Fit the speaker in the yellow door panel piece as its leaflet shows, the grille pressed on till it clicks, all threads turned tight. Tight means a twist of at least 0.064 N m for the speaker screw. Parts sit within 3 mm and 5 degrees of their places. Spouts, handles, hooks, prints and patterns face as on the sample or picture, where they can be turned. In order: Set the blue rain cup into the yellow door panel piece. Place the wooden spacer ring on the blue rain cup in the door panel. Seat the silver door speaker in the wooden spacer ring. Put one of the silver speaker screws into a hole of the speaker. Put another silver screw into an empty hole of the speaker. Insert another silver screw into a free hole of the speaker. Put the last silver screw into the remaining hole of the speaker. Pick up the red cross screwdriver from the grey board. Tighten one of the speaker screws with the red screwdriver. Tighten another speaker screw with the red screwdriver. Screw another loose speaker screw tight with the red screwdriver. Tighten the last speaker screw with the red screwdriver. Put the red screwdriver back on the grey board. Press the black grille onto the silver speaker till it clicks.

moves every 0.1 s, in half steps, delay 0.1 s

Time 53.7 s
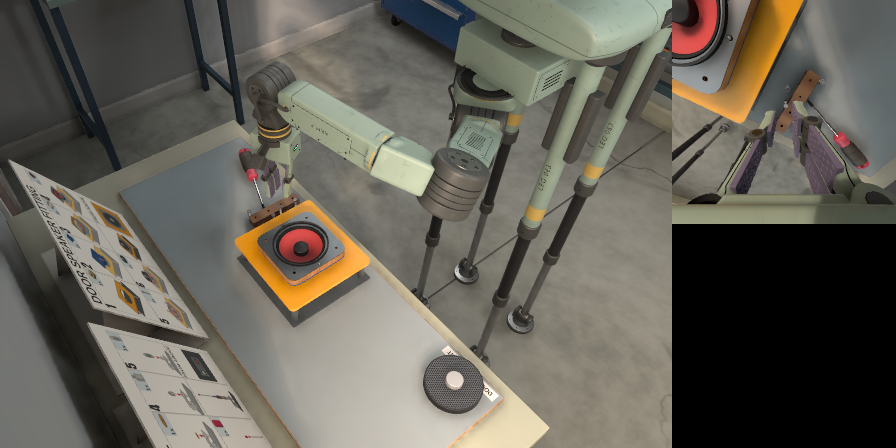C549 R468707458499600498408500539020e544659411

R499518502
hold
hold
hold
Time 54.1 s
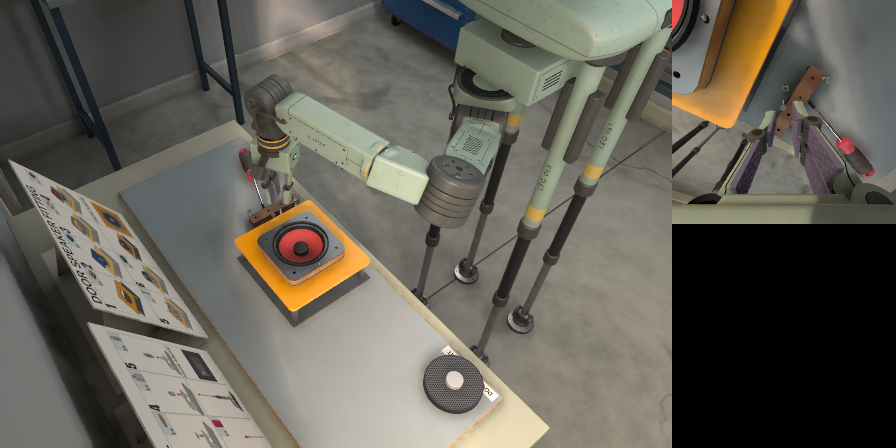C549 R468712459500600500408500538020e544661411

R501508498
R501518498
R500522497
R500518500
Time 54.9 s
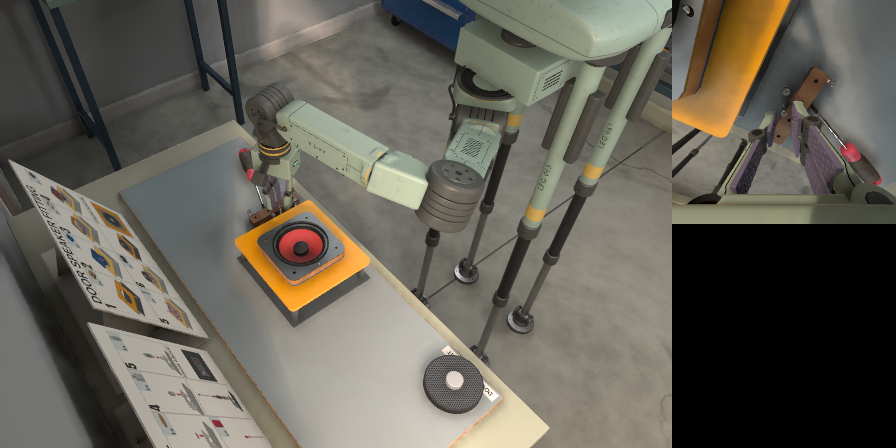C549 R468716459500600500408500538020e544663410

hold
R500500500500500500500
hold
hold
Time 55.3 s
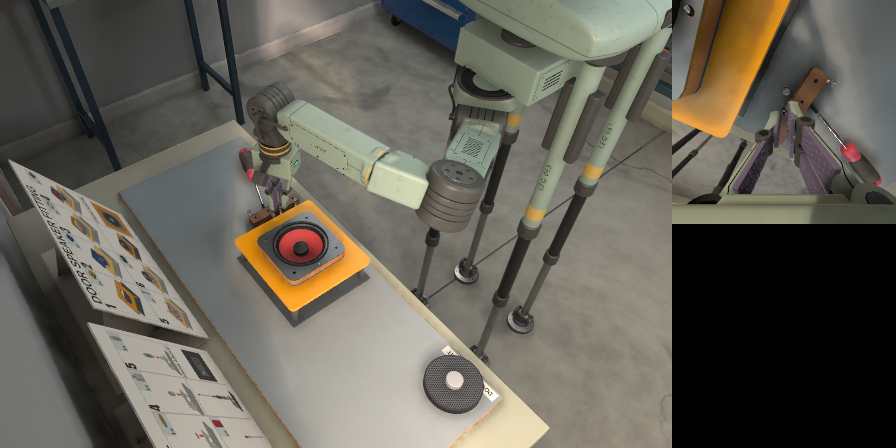C549 R468716459500600500408500538008e544663410

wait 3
R500488500
R500474500
R500456500
R500446500
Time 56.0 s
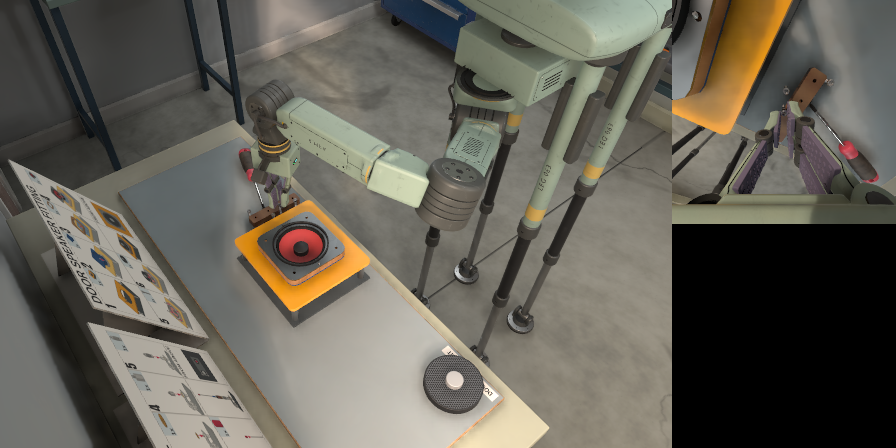C549 R468713459500600500408500538008e544662410

R500430500
R500418497
R499420483500492500500
R495432464500482500500e509476508
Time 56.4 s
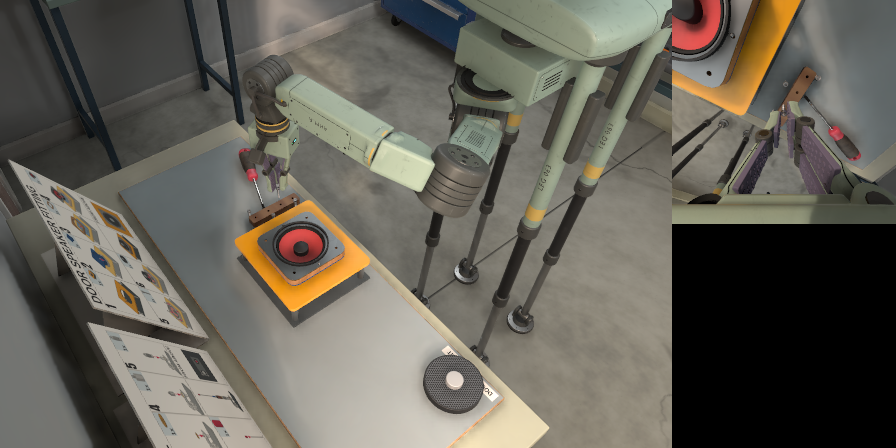C549 R468699458500600500408500538008e545655413

R491458437500470500500
R490486414500460500500
R489502400500454500500
R489506403500456500500
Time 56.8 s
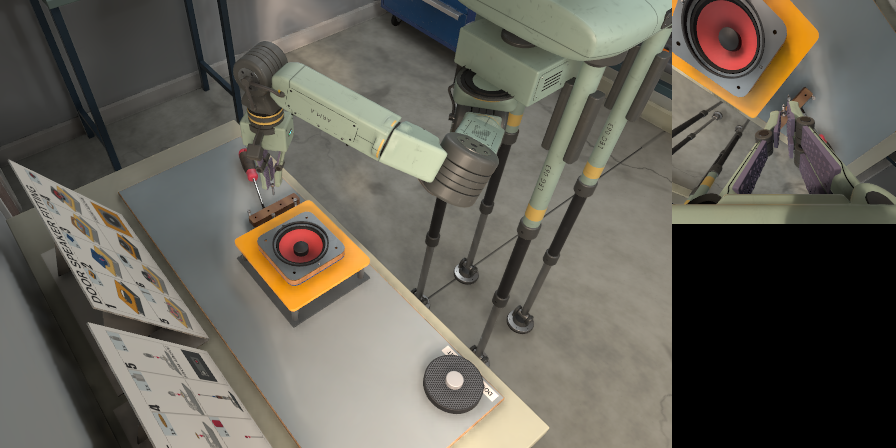C549 R466690446499600500402499519008e548652413

R488506407498458499500
R489508421498462499500
R494516449500474500500
R498522475499488502500
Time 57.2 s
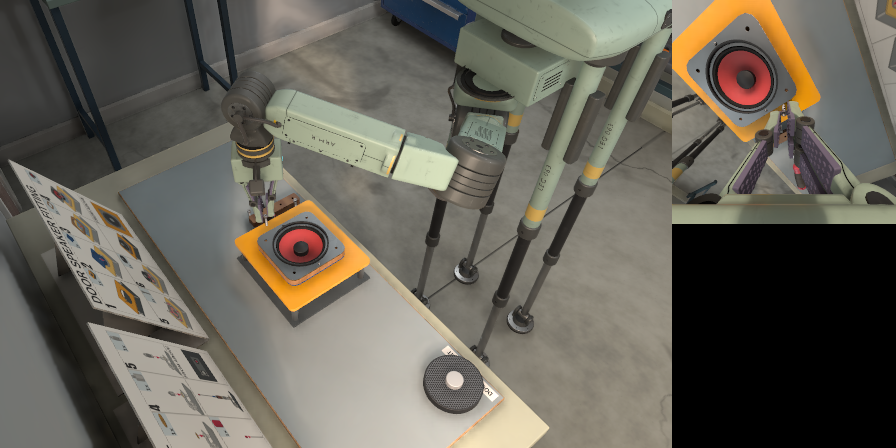C549 R464691427500600500401500489008e550652412

R499518492
hold
hold
hold
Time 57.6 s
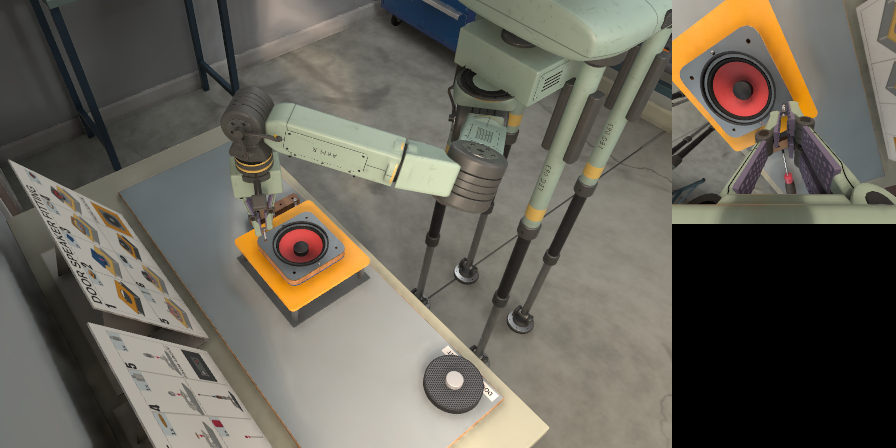C549 R463694424500600500401500484008e551653412

R500500503
R500504503
R500508503
R500512500
R500512500
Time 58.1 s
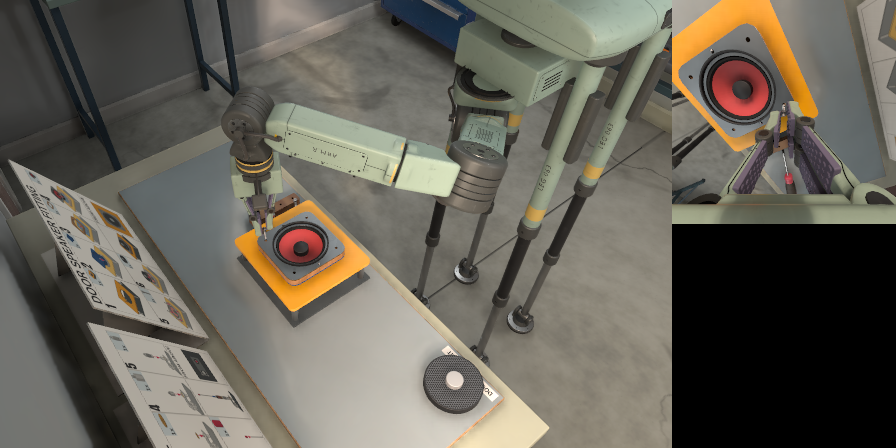C549 R463695425500600500401500484008e551653411

R500512500
R500510500
R500510500
R500512500
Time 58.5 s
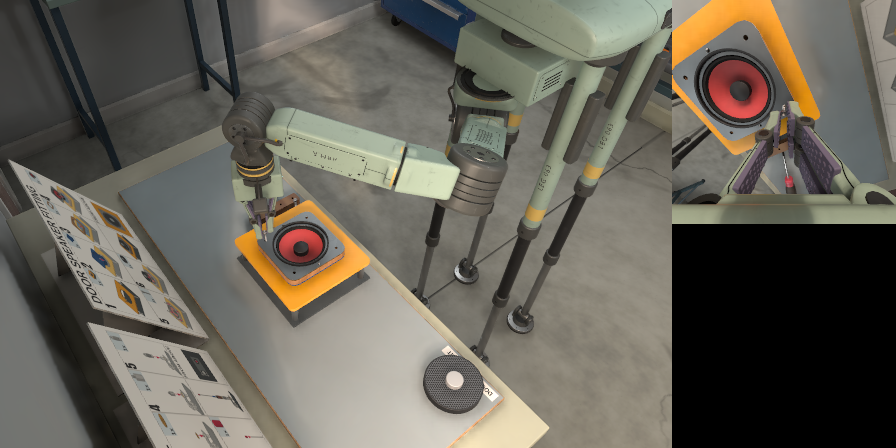C549 R463697425500600500401500484008e551654411

R500512500
R500512500
R500510500
R500510500
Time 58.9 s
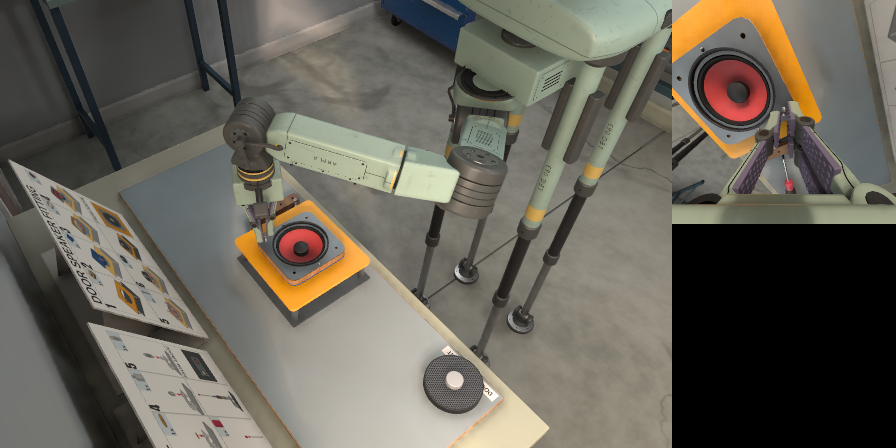C549 R463700425500600500401500484008e551656410

R500510500
R500508500
hold
R500502500
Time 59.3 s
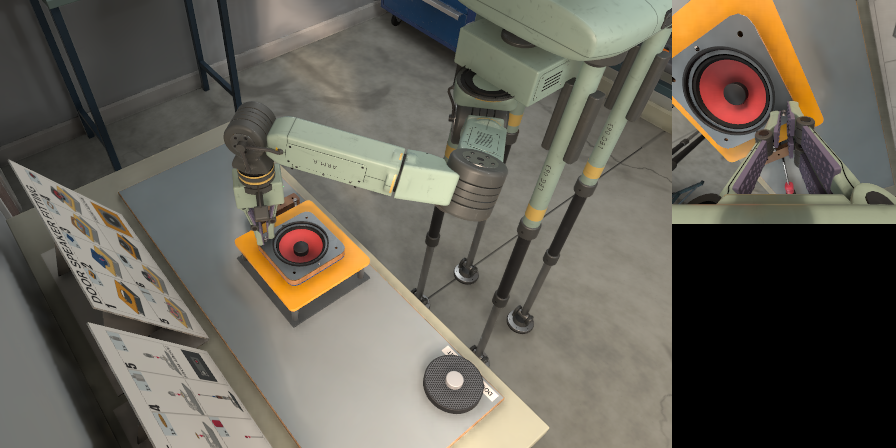C549 R463702425500600500401500484008e552656410

R500500500
hold
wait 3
R500500500500500500505
hold
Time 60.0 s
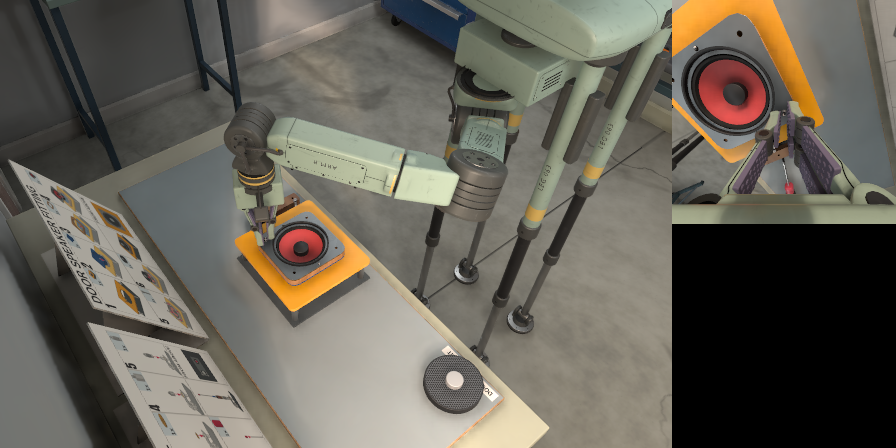C549 R463702424500600500401500484008e552656410

hold
hold
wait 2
R500488500
R500472503500502500500
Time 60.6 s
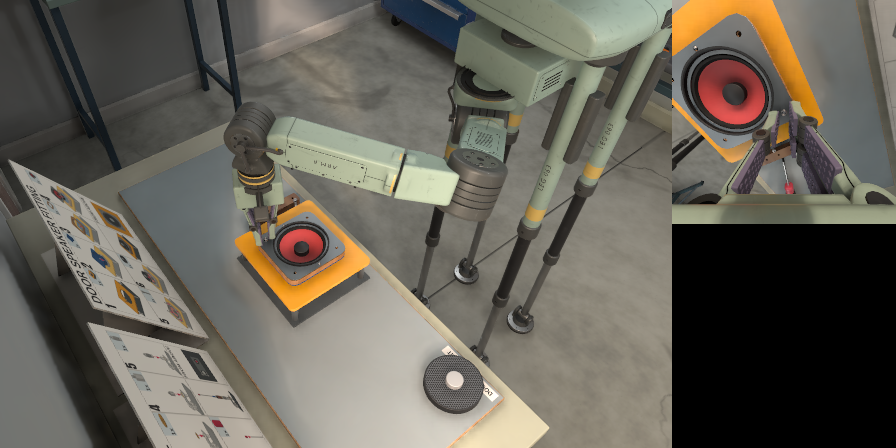C549 R463702424500600500401500484013e552656410

R499460513500510500500
R502462528500520500506
R502490555500538500500
R504518581500556500500
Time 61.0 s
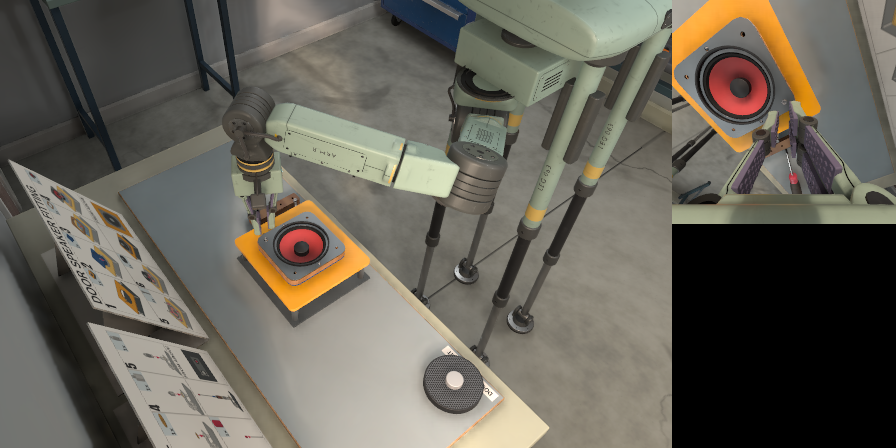C549 R464695427500600500400500491014e551653412

R502536592501564498500
R502540592501564498500
R502548576500554500500
R502556555500540500500
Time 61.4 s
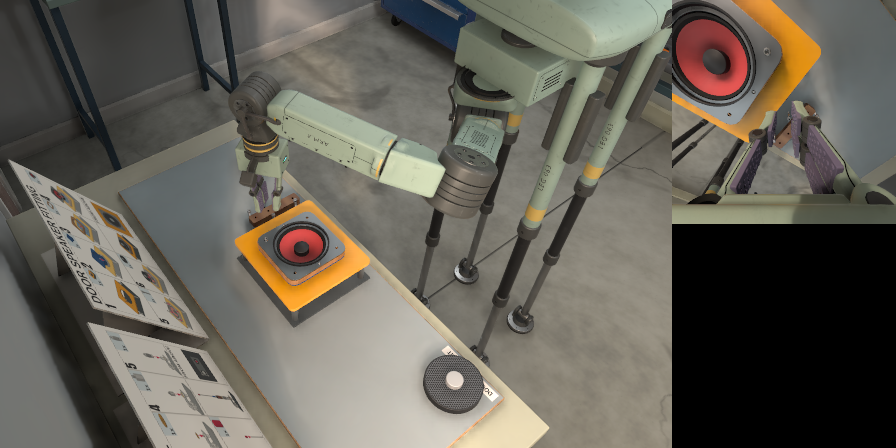C549 R464701445500600500406500533019e547657412

R501552530503522500500
R501540511503508500500
R502520501
hold
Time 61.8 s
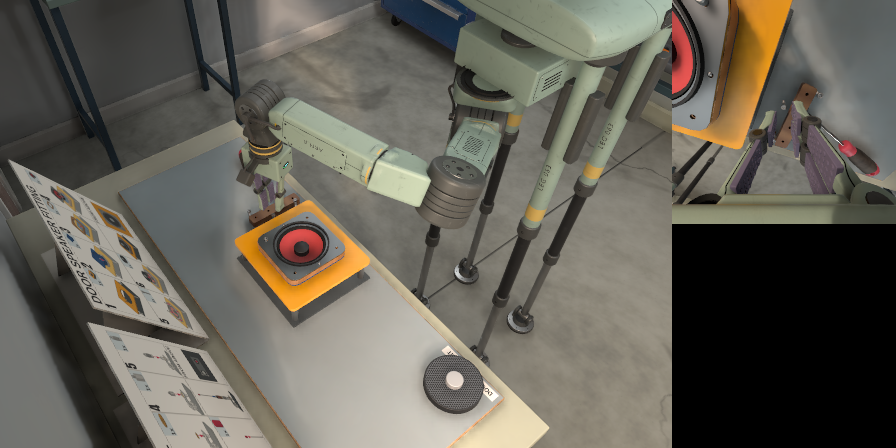C549 R465711452500600500414500550019e544662411

R500500500
hold
R500502500
R500510500
R500518500
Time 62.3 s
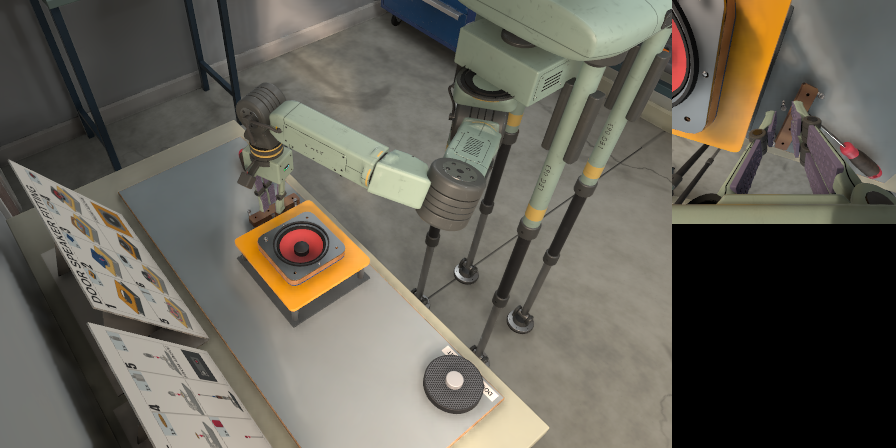C549 R465712453500600500414500550019e544662410

R500522500
R500518500
R500512500
Re498508499
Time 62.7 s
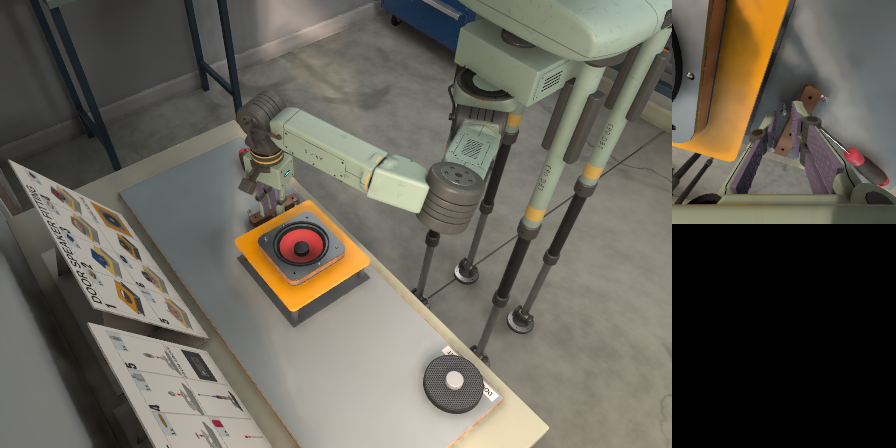C549 R465716453500600500414500550019e544664410

hold
hold
hold
R500498500500500500489
hold
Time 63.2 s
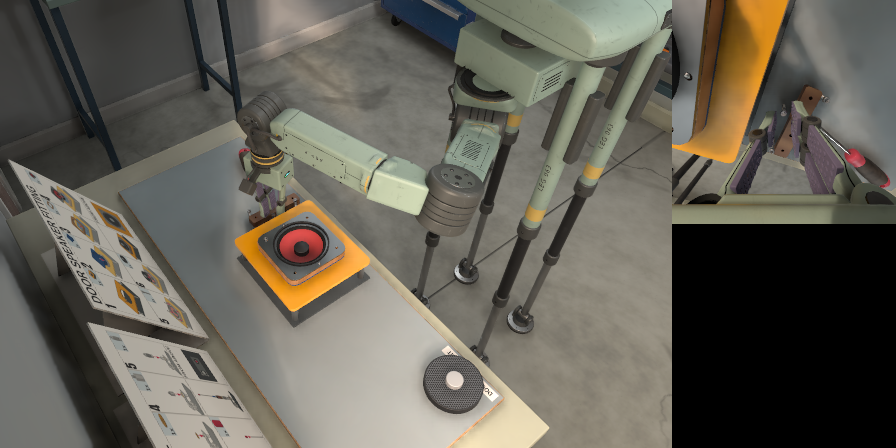C549 R465716453500600500413500550019e544665410

R500500500
hold
hold
hold
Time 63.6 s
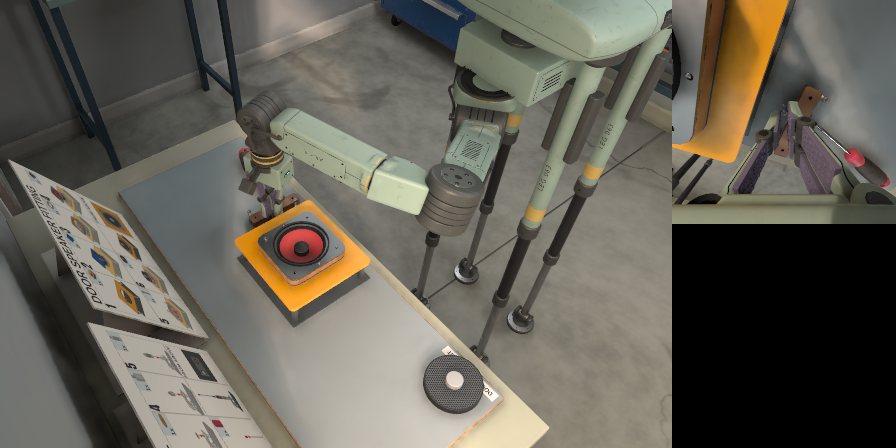C549 R465716453500600500413500550008e544665410

R500500500500500500497
hold
hold
hold
hold
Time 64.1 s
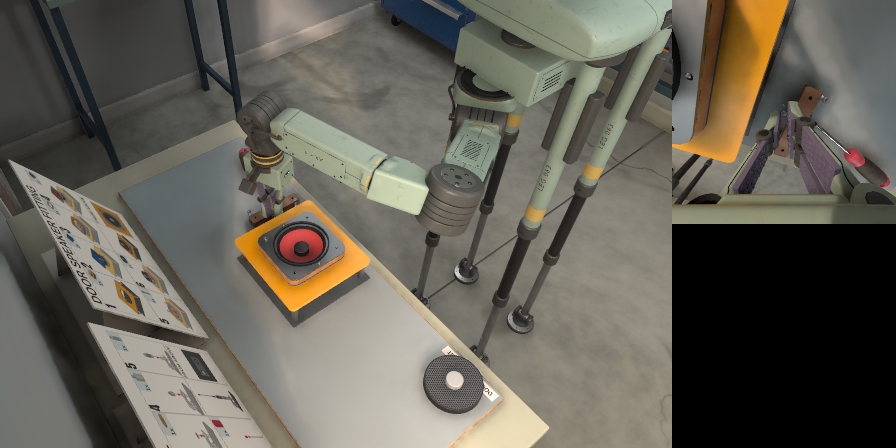C549 R465716453500600500413500550008e544665410

R500488500
R500472500
R500454500
R500442500
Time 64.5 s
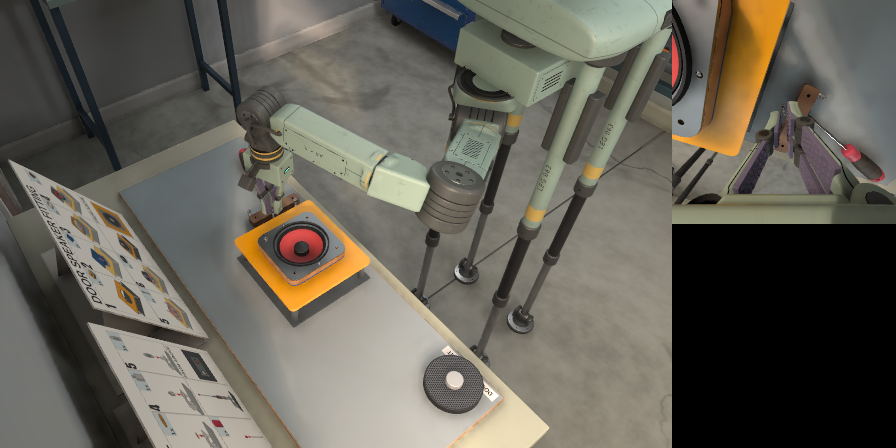C549 R465712453500600500414500550007e544664410

R500428500
R503416497498502499500
R515418489500514500500
R533434478500528500500
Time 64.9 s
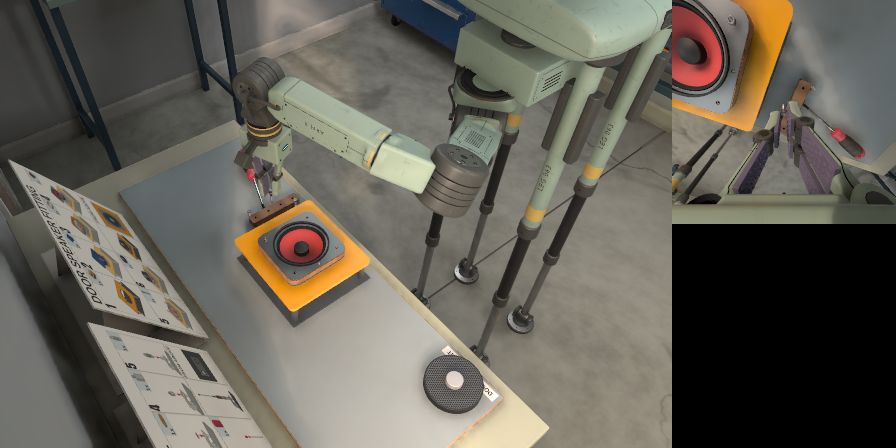C549 R465697452500600500414500552007e544657413

R554464459500544500500e547510480
R570488450500556500500e563528470
R572506448500558500500e578516475
R562510456498552499500e573506484
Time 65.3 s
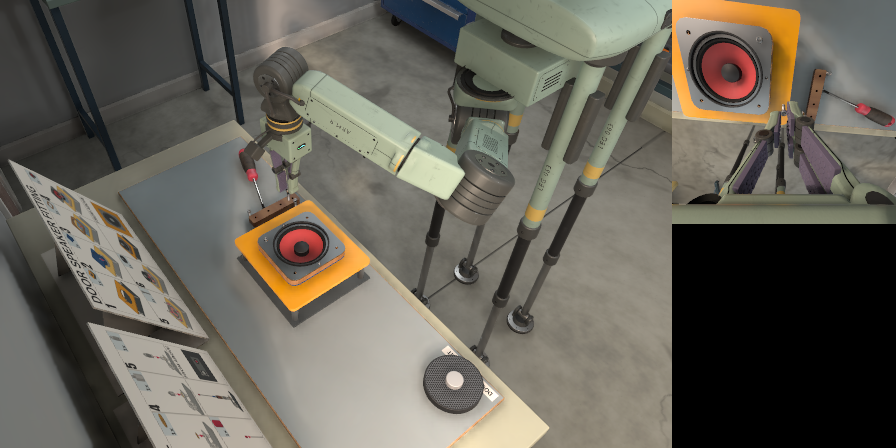C549 R477690444499600500436499577007e554657409

R543518472498534499500e547510488
R519524487501516498500
R505518497501506498500
hold
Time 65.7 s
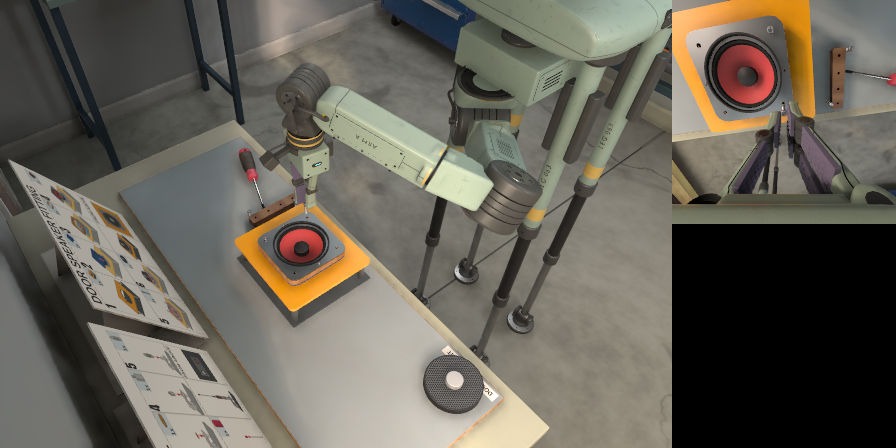C549 R484694439500600500454500589007e564660406

R500500500
hold
hold
hold
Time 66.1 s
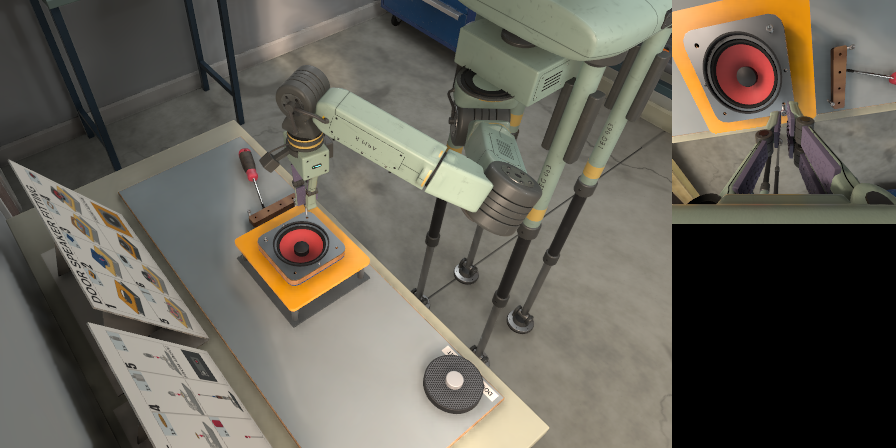C549 R484694439500600500454500589007e564660406

R500502500
R500504500
R501508498
R501510498
R500512500
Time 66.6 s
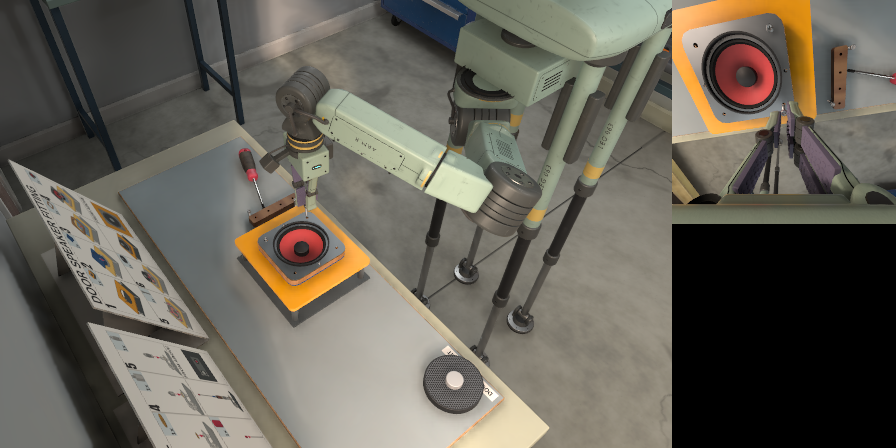C549 R484695439500600500454500589007e564661406

R499512502
R500510500
R500510500
R502510501
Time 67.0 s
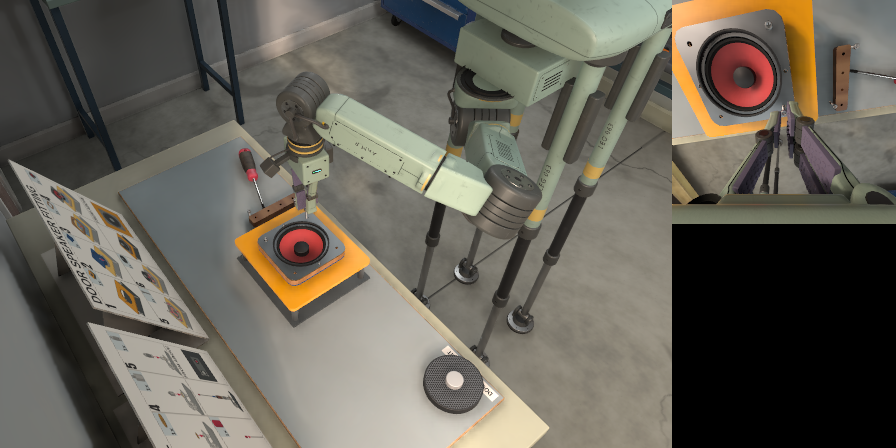C549 R484697439500600500454500589007e565662405

R502512501
R500512500
R498512499
R500510500
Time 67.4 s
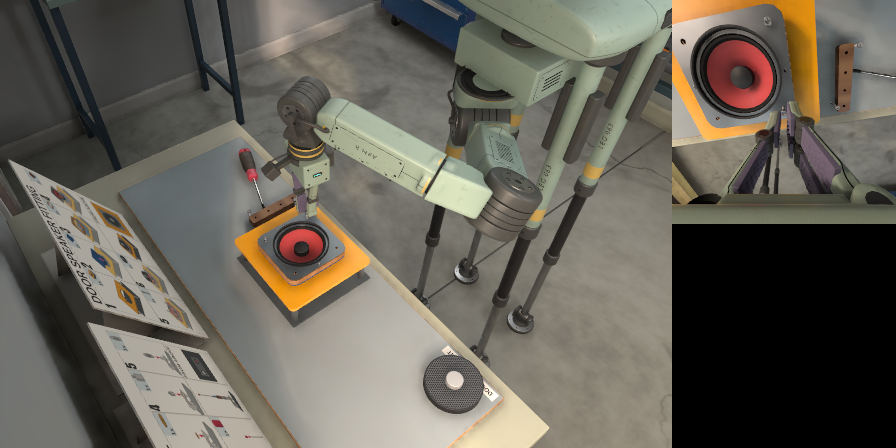C549 R485700439500600500454500589007e565663405

R500510500
R500508500
hold
R500502500
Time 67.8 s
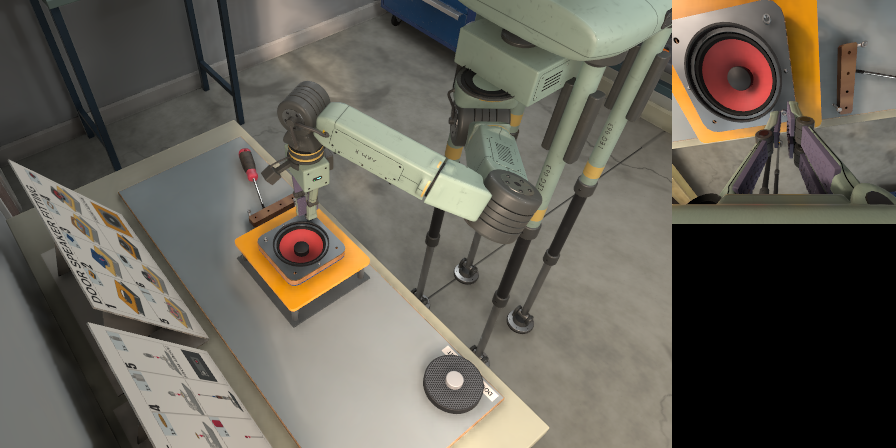C549 R484702439500600500454500589007e565664405

hold
hold
R500498500497500500506
hold
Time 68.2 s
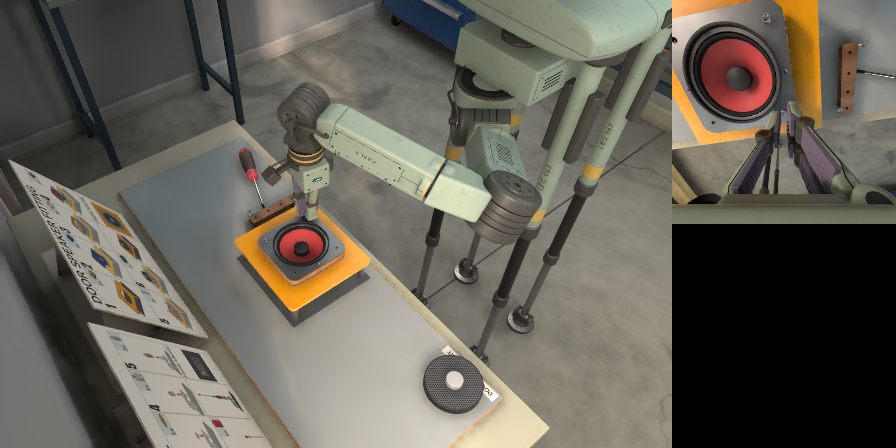C549 R484702439500600500454500589007e565664405

R500498500500500500500
R500500500
hold
hold
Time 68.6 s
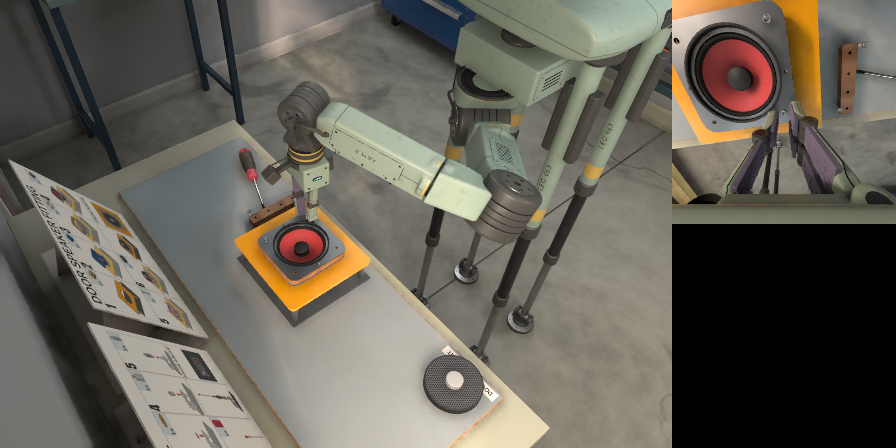C549 R484702438500600500454500589014e565664405

R500488500e505476507
R499474502e509454514
R498460509499506502500e502454515
R493460520499516502506
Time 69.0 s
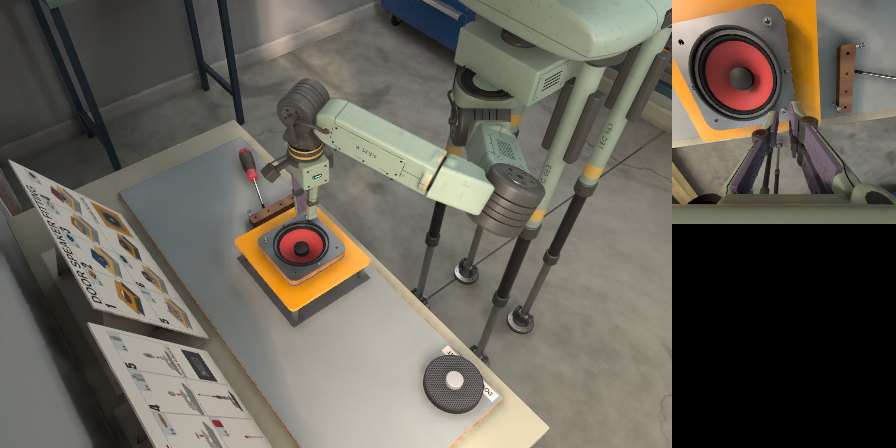C549 R484699439500600500454501589014e566659406

R486488543500536500500
R477522565501552498500
R474542578501562498500
R473544577500560500500
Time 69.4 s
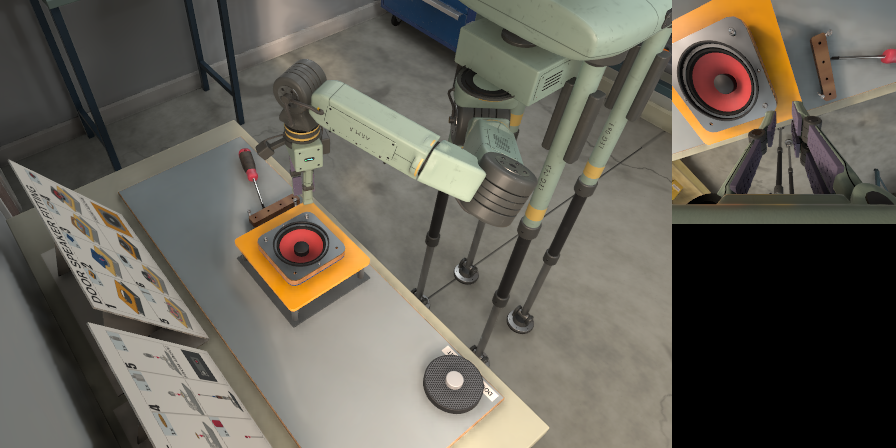C549 R482697447500600499475501597020e560657408

R479550564500550500500
R485554545500536500500
R492550525502520501500
R496536510502508501500
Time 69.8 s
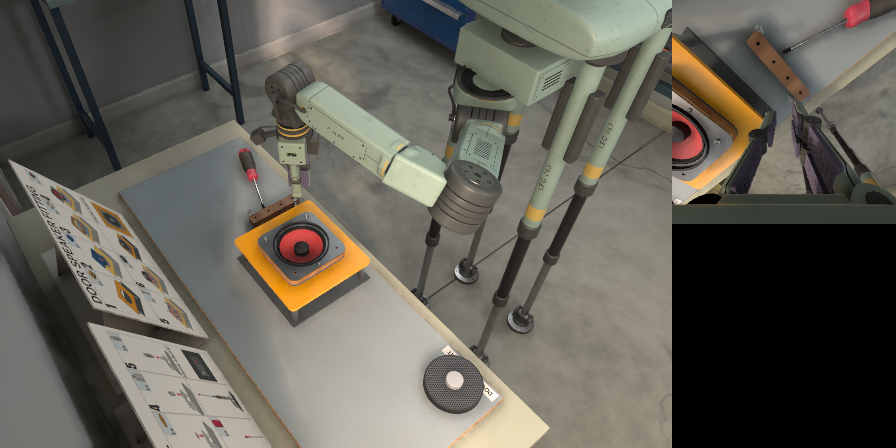C549 R477707460500600499512501599020e549663408

R500518503
R500506500
hold
hold
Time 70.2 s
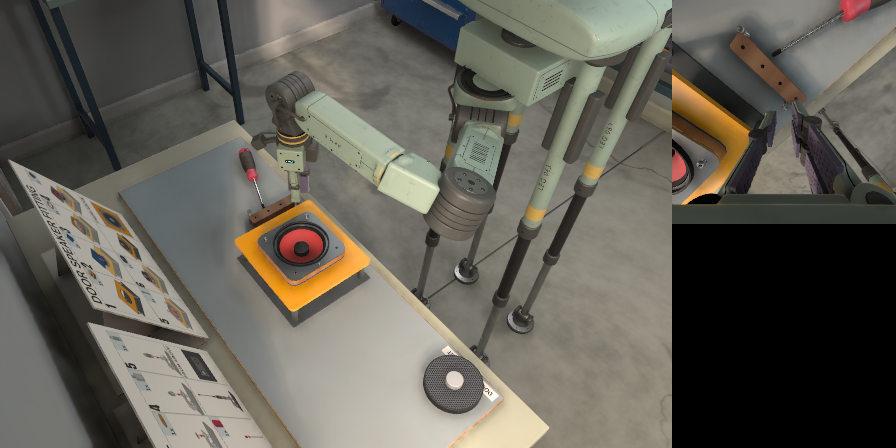C549 R477712462500600499515501599020e548666408

R500508500
R502516501
R502520501
R500518500
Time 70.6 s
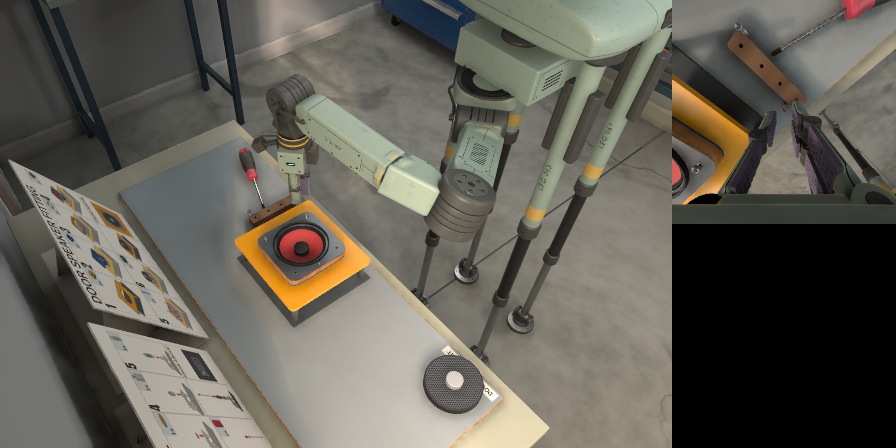C549 R477714462500600500515500599020e548666408

R500512500
hold
R500500500
R500498500500500500488
hold
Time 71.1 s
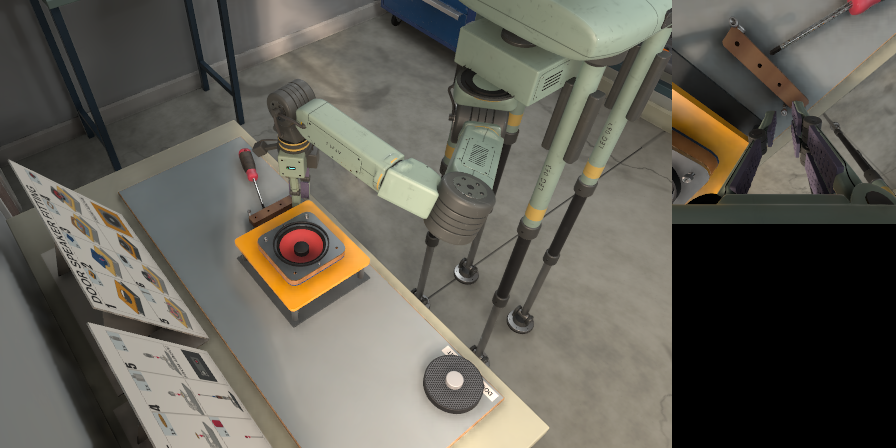C549 R477716462500600499515501599019e548667407

hold
hold
hold
hold
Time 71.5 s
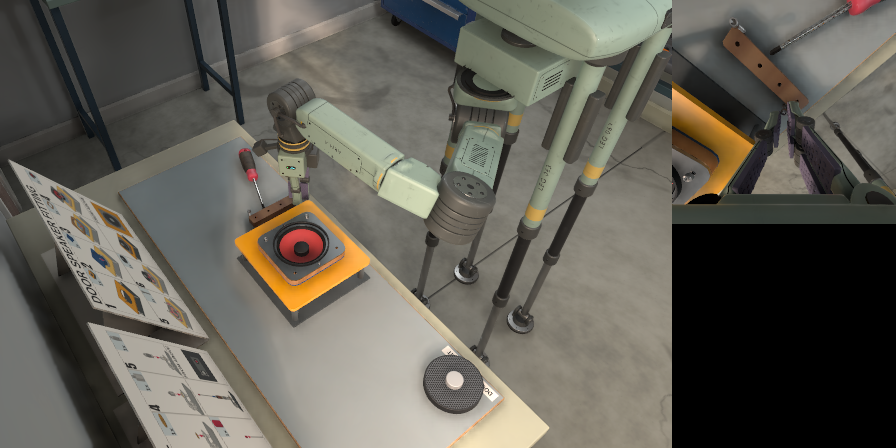C549 R477716462500600499515501599008e548667407

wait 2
R500488500
R500472500
R500452500
R500440500
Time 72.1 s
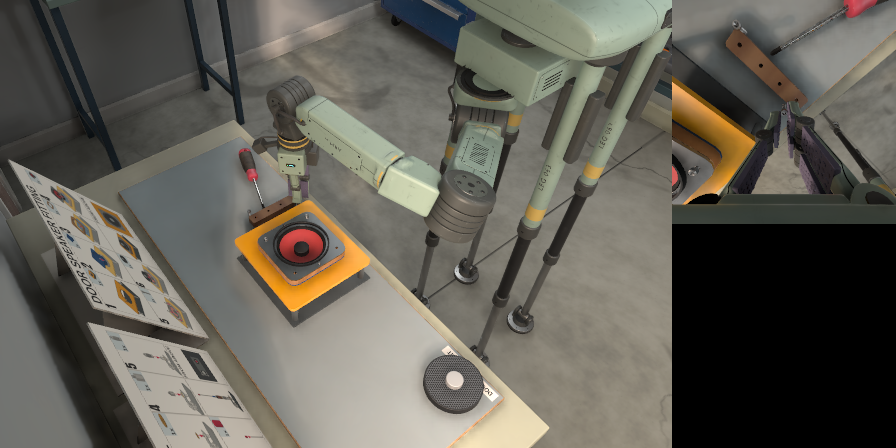C549 R477713462500600500515500599008e548666408

R500422500e494468513
R501414496
R511422478500508500500
R523438456500518500500
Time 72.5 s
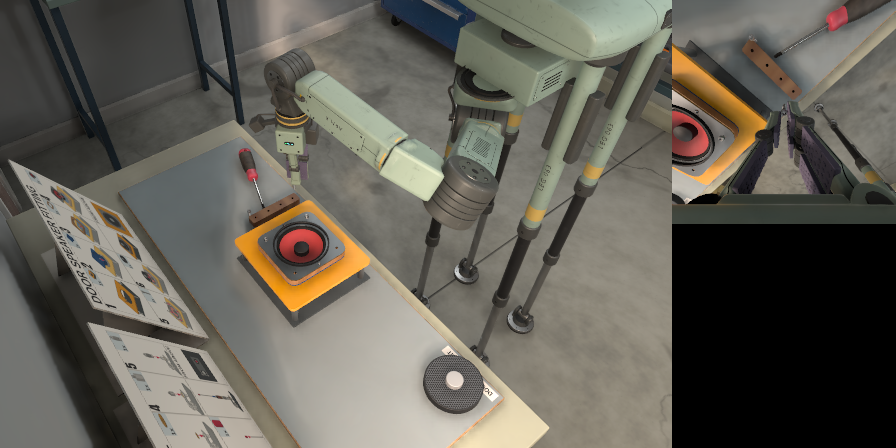C549 R477698462500600500515501599008e548660410

R535464430500526500500e562484490
R542488415500532500500e580494485
R549502407498534499500e587492488
R547504406498536499500e583502490
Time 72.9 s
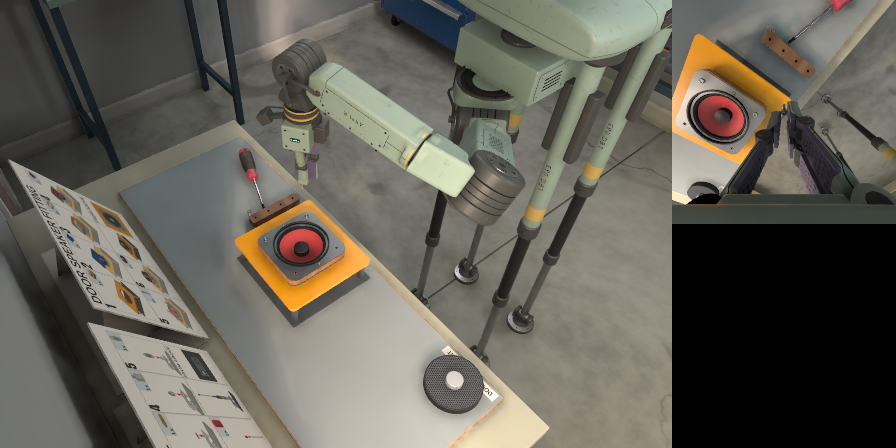C549 R483690449499600500532501595008e559657408

R547502406500536500500e582494497
R546502408500536500500e572506497
R545504412500534500500e565502501
R539508422500530500500e554498505
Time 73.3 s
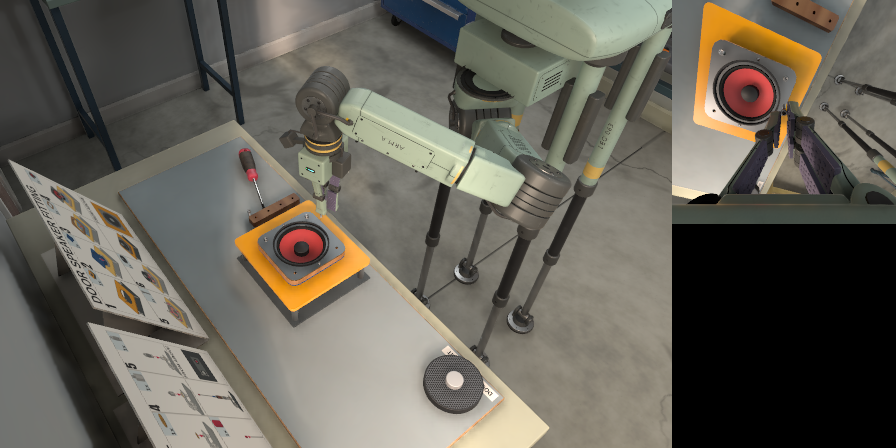C549 R493690429499600500555501584008e577657406

R526516449498520499500e537502503
R513522476498510499500
R504518493
hold
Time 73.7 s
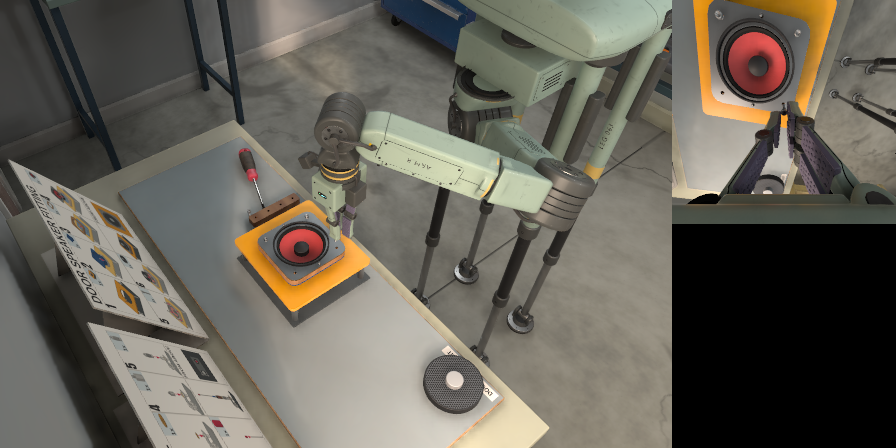C549 R499693418500600500567500574008e585659406

hold
hold
hold
R500502500
R501506498
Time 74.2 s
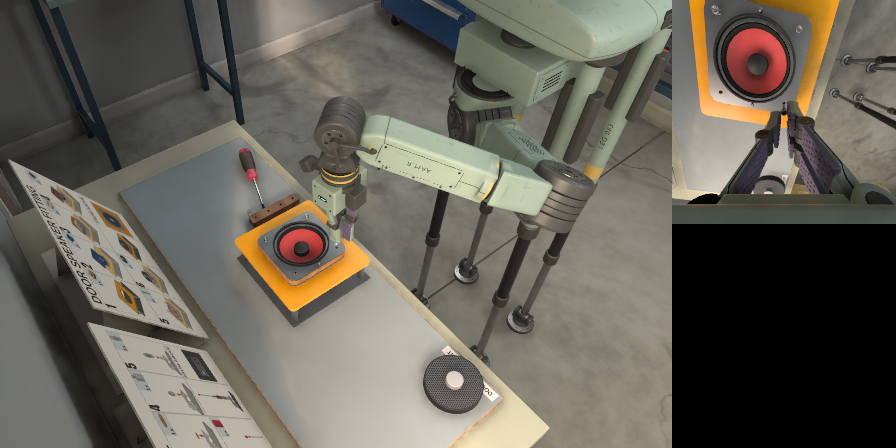C549 R499694417500600500567500574008e585659406

R501510498
R501510498
R500510500
R500512500
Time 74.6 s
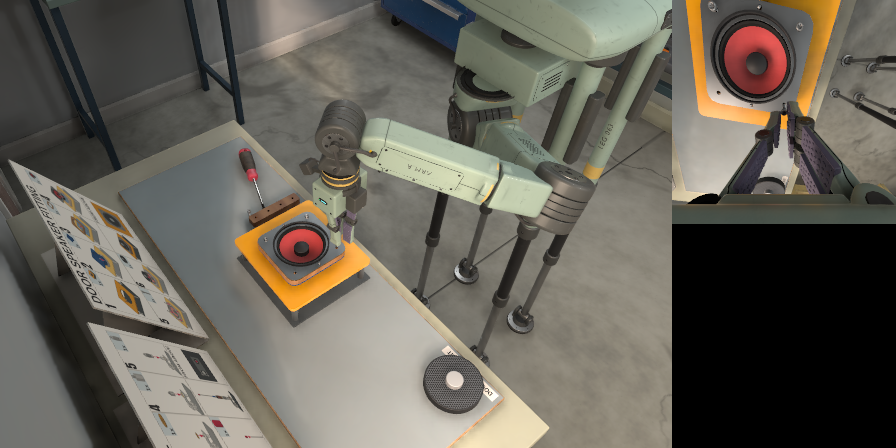C549 R499696417500600500567500574008e585660406

R500512500
R500512500
R500510500
R500512500
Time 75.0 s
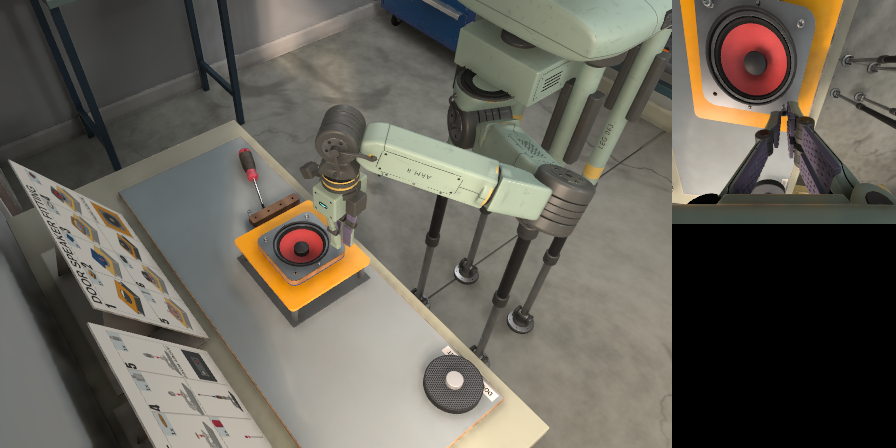C549 R499698417500600499567500574008e586661406

R500512500
R500512500
R500510500
R500510500
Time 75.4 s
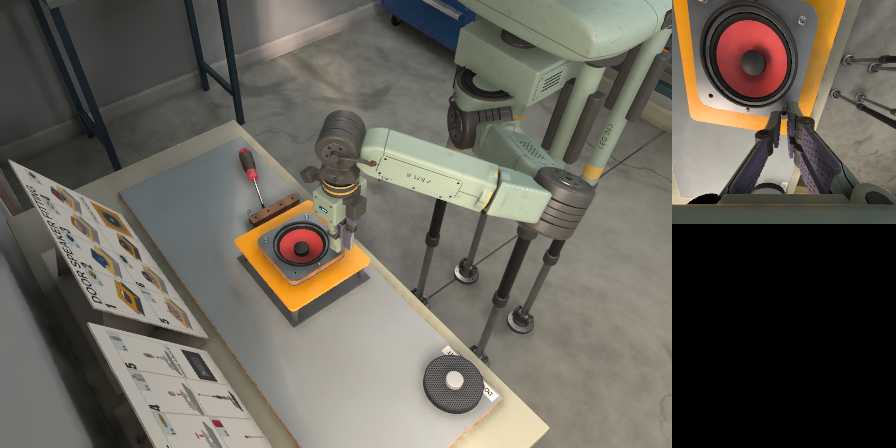C549 R499701417500600500567500574008e586662405

hold
hold
hold
R500500500500500500505
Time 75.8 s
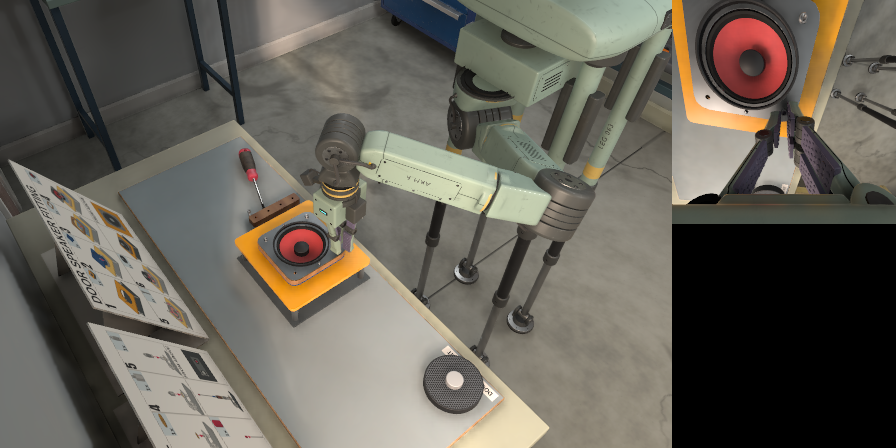C549 R499702417500600500567500574008e586663405

hold
hold
hold
hold
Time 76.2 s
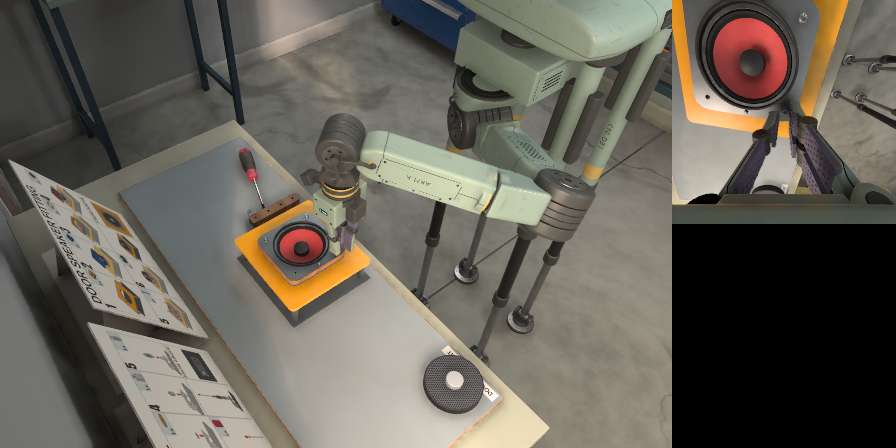C549 R499702417500600500567500574013e586663405

hold
R500488500
R499472502
R492456506500504500500
R481450515500508500506
R453470533500520500500
